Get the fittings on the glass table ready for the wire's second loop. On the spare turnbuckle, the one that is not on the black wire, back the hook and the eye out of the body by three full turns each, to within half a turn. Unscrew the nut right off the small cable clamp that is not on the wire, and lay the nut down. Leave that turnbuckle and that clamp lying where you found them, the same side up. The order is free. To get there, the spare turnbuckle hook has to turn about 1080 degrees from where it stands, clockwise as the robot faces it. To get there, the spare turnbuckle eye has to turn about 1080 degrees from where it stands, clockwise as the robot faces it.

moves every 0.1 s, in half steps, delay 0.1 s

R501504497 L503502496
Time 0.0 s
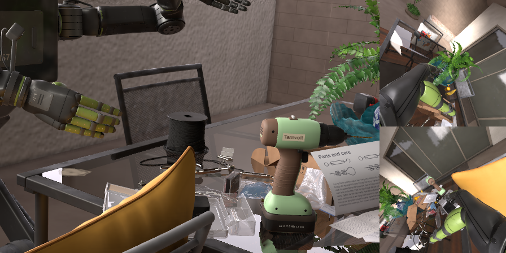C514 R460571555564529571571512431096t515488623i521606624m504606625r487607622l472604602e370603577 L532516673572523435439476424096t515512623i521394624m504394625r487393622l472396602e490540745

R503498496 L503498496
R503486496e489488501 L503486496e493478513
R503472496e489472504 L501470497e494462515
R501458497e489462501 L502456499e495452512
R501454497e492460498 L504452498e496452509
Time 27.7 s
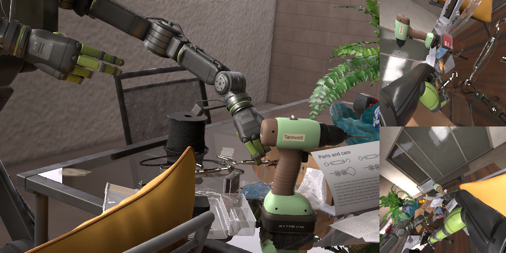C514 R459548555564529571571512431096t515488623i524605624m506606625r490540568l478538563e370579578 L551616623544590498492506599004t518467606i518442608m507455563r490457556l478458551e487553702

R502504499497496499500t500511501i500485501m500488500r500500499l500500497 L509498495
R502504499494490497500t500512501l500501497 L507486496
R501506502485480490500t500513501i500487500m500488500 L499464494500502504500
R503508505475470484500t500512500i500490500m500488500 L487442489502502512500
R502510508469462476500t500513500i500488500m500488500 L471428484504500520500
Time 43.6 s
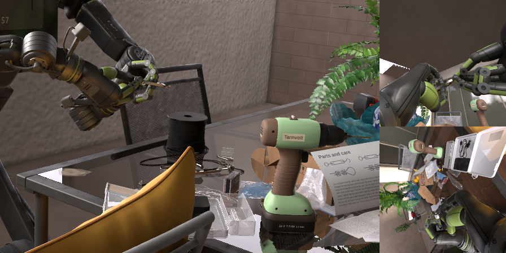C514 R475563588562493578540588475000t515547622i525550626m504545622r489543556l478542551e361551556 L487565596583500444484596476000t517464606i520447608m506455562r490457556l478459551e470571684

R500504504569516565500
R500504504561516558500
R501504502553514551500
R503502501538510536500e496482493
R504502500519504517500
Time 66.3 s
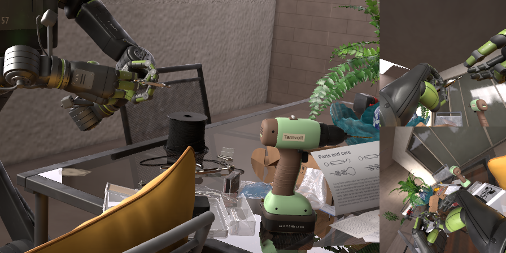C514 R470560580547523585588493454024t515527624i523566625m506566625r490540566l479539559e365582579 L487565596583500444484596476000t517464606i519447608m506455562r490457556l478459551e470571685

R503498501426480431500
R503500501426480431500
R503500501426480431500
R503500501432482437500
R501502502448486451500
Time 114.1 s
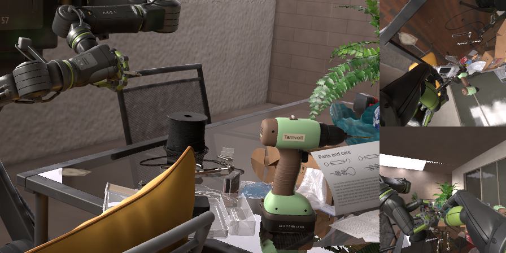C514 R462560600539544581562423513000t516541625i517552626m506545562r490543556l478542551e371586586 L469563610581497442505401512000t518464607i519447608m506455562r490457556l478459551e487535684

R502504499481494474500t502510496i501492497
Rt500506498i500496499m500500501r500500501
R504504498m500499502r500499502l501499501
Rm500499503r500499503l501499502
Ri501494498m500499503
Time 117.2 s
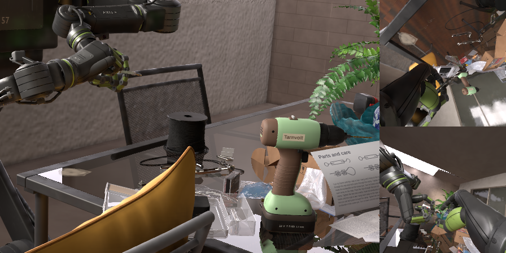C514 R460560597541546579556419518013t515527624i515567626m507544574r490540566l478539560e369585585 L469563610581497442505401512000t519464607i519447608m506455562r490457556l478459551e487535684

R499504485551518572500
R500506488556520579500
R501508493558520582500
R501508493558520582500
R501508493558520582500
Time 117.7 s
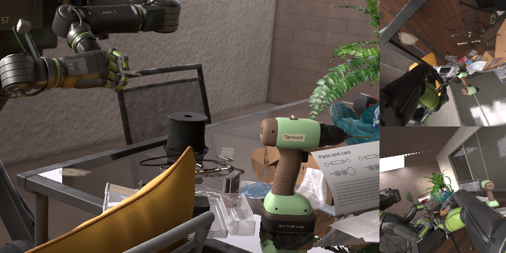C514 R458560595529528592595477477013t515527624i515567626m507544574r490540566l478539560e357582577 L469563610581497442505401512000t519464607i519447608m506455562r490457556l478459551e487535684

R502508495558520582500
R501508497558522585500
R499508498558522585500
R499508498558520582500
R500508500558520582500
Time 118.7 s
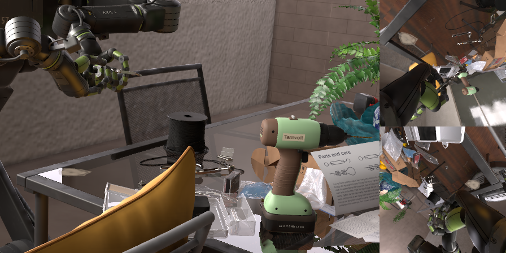C514 R457560595558490581502599510013t515527624i515567626m507544574r490540566l478539560e360565562 L469563610581497442505401512000t519464607i519447608m506455562r490457556l478459551e487535684

R503502501532512546500
R503502501519506526500
R504500500507502510500
hold
hold
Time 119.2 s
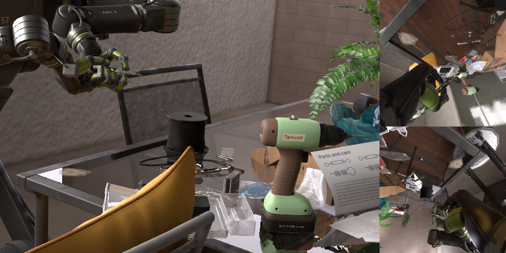C514 R457560595567493574474591532013t515527624i515567626m507544574r490540566l478539560e362563562 L469563610581497442505401512000t519464607i519447608m506455562r490457556l478459551e487535684

hold
R508502502508502511500
R514500508514504522500
R518500515510504515500
R519504517
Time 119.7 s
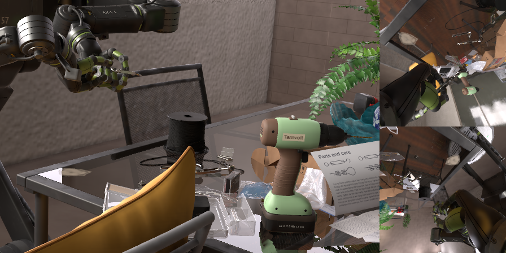C514 R458560597569494572466586539013t515527624i515567626m507544574r490540566l478539560e365563562 L469563610581497442505401512000t519464607i519447608m506455562r490457556l478459551e487535684

R516508516
R514506513
R512506509
R511506508 Lt499490495
hold
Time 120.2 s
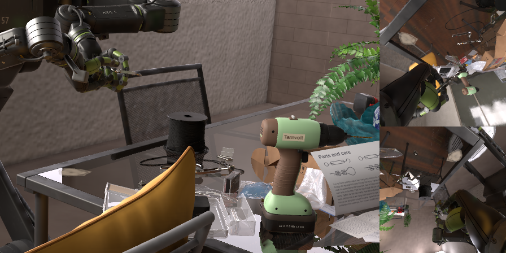C514 R461561600569494572467586539013t515527624i515567626m507544574r490540566l478539560e367564563 L469563610581497442505401512000t518464607i519447608m506455562r490457556l478459551e487535684

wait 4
R504502498
hold
hold
Rt500505500i501493500
hold
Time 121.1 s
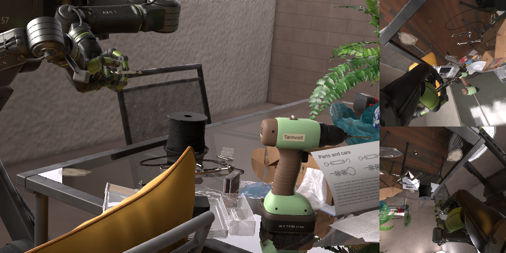C514 R461561601569494572467586539013t515527624i515567626m507544574r490540566l478539560e367564563 L469563610581497442505401512000t518464607i519447608m506455562r490457556l478459551e487535684

Ri501493500
Rt500504500i501493500
Rt500504500i501494500
Rt500504500i501493499
Rt500504500i501494499
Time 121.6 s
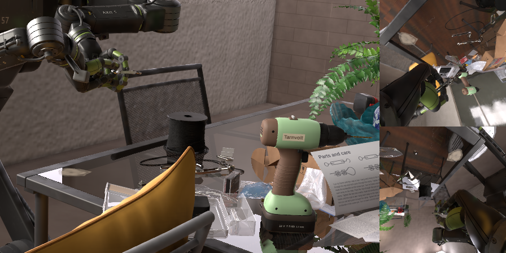C514 R461561601569494572467586539000t515535624i516556626m507544574r490540566l478539560e367564563 L469563610581497442505401512000t518464607i519447608m506455562r490457556l478459551e487535684

Rt500504500i500499500
Rt500504500
Rt500501499i500498499
Rt500505498i501493498m500500498r500500499l501500499
R506502499t500504498m500500497r500500497l501500497
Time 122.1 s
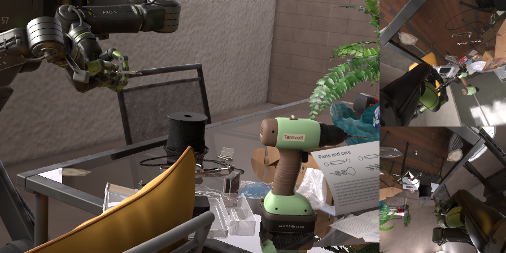C514 R461561600569494572467586539000t515538624i517553626m507544574r490540566l478539560e367564563 L469563610581497442505401512000t518464607i519447608m506455562r490457556l478459551e487535684

Rm500500497
Rm500500497r500500497
Rt501505499m500500497r500500497l500501498
Rm500500497
R504502498495498496500
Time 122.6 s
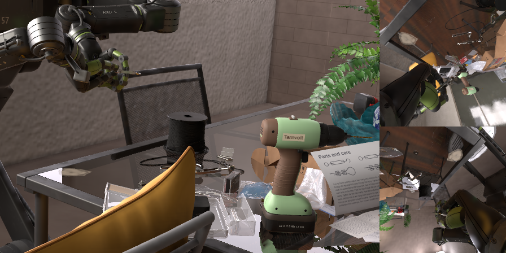C514 R461561601569494572467586539000t515538624i517552626m507544569r490540562l479540556e368564563 L469563610581497442505401512000t518464607i519447608m506455562r490457556l478459551e487535684

R505504497489496483500m500500498r500501499l500501499
R505504497475492463500
R507504496459486441500
R509504495445482425500
R509504495442480418500r500501499
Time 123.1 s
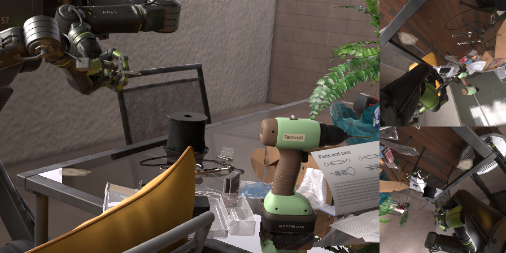C514 R461561600559490580497599514000t515538624i517552626m507544567r490541560l478541555e364566564 L469563610581497442505401512000t518464607i519447608m506455562r490457556l478459551e487535684

R509502495440478414500t501506498i501494498l500500499
R509500495440478414500t501507497i501493497m500501498r500501498l500500498
R509500495440480414500t501508497i501491497r500501498
R509500495440480414500t501509497i501490496m500500497r500501498l500501498
R507498496440480414500t501509497i502489496m500500498r499501498
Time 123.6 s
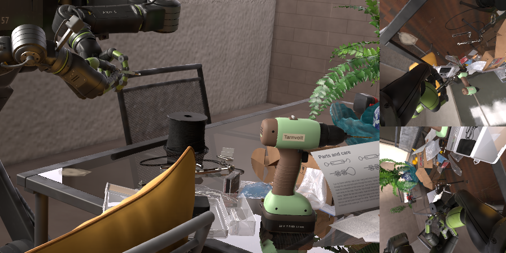C514 R462561600536501593570565472000t515539624i517551625m507545565r490542558l478541553e358574569 L469563610581497442505401512000t518465607i519447608m506455562r490457556l478459551e487535684

R508498498440480414500
R505498497441478416500t502510497m500501499l500500499
R505498497440478414500i501491496r500500499
R504498500440480414500
R503498501440480414500
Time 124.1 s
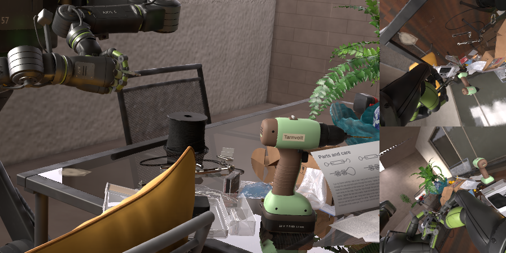C514 R462560600529528591595477477000t515539624i517550625m507545563r490543556l478542551e362583579 L469563610581497442505401512000t517465607i519448608m506455562r490457556l478459551e487535684

R502498499441480416500
R500498500442480418500 Lt501489494
R500500500451482431500
R502502499467488452500
R504502498481494474500
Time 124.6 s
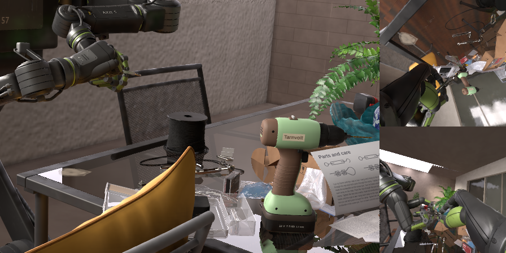C514 R462559600542546578555418519000t516539624i517550625m507545563r490543556l478542551e372585585 L469563610581497442505401512000t518465607i519447608m506455562r490457556l478459551e487535684

R504502498492496489500
hold
R503504496
hold
Rt501505498i501496498
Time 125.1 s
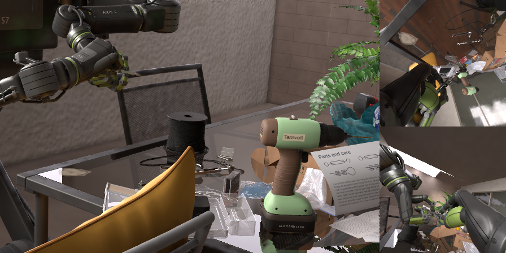C514 R462559600544547577547415525000t516539624i517550625m507545563r490543556l478542551e373584585 L469563610581497442505401512000t518465607i519447608m506455562r490457556l478459551e487535684

Rt501500500i500499500
Rt500498500i500502500
Rt500496500i500504500
Rt500490500i499513500m500500502r500499502l500500501
Rt499487500i498516500m500498506r500497503l500500503
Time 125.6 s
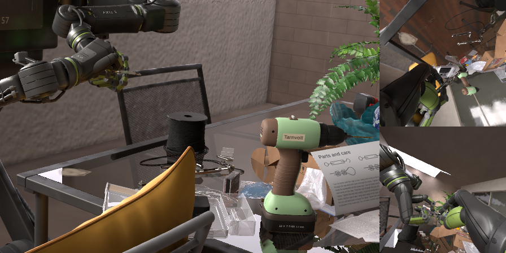C514 R462560600544547577547415525001t516534624i517555625m507545563r490542556l478542551e373584585 L469563610581497442505401512000t517465607i519447608m506455562r490457556l478459551e487535684

Rt499492500i498511500m500499504r500498506l501499504
Rt499498500i499504500m500499507r500499504l501498506
Rr500500503
Rm500500505r500500502l500499502
Rr500500502l500500502
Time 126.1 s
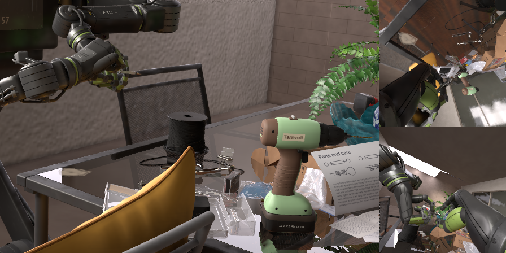C514 R462559600544547577547415525013t515527624i515566625m507543572r490540562l478540558e373584585 L469563610581497442505401512000t517465607i519447608m506455562r490457556l478459551e487535684

R502502495m499500502r500500502
R496502489504502507500r500500502l501500501
R491500480512506518500r500500502l501500501
R491500475526510538500m500500501r500500502l501499501
R495502478542514561500
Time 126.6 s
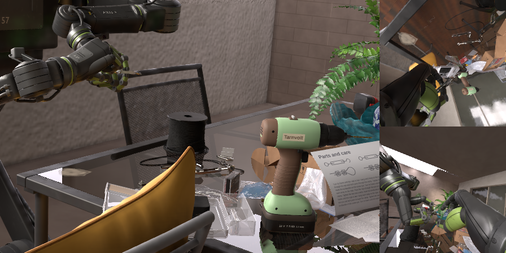C514 R460559597540546580560422515013t515527624i515566625m506543574r490540565l479539560e369584583 L469563610581497442505401512000t517465607i519447608m506455562r490457556l478459551e487535684

R499506485555518575500
R500508488558520582500
R502508492560522586500
R502508492560522586500
R501508493560522586500
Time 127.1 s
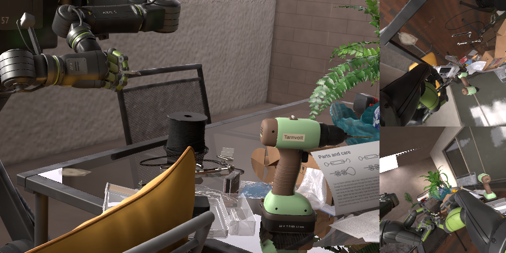C514 R459559594529524593596490473013t515527624i515566625m506543574r490540566l479539560e357580575 L469563610581497442505401512000t517465607i519447608m506455562r490457556l478459551e487535684

R500508496560522586500
R501508497560522586500
R499508498560522586500
R497508499561522587500e487454464 Lt501488493i503511492
R500506500561520587500e496456468
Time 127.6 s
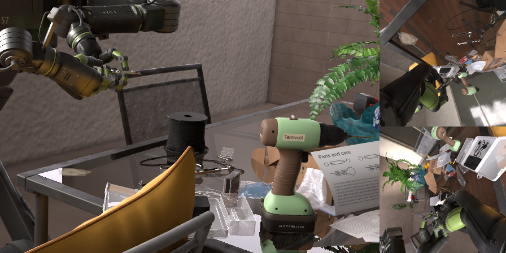C514 R457559594540497592561575476013t515527624i515566625m506543574r490540566l479539560e354569565 L469563610581497442505401512000t517465607i519447608m506455562r490457556l478459551e487535684

R500504500560520586500
R498504501559520587500
R498504501559520587500
R499502503557520583500
R501500502546518568500
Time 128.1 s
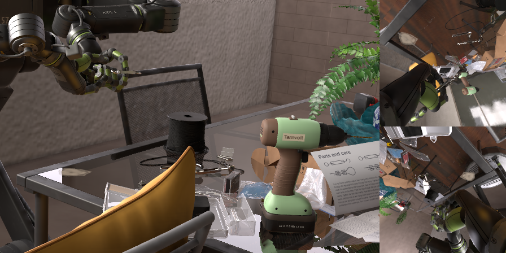C514 R457559594563491577486596522013t515527624i515566625m506543574r490540566l479539560e360561560 L469563610581497442505401512000t517464607i519447608m506455562r490457556l478459551e487535684

R503500501532512546500
R504502500519506526500
R504502500508502511500
hold
hold
